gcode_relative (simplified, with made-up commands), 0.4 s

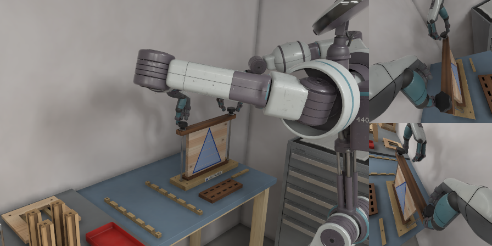R 660 -263 321, 0 1 -100, 77 63 1, 51, tips 21 22 153, 29 93 154, 6 93 154. L 707 46 319, 1 -1 -100, -43 90 -1, 53, tips 16 -20 153, 30 -93 154, 6 -94 155. Base. Camera -468 1262 894, 65 -68 -33, -72 -70 3

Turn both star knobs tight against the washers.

T1 G91 G1 X0.0 Y0.0 Z0.0 A0.0 B0.0 C0.0 S50.5
T2 G91 G1 X-34.3 Y-11.9 Z-0.4 A0.0 B0.0 C0.0 S48.2
T2 M100 (thumb) 3.4 0.0 0.5
M100 (base) 0.3 -0.1 0.0
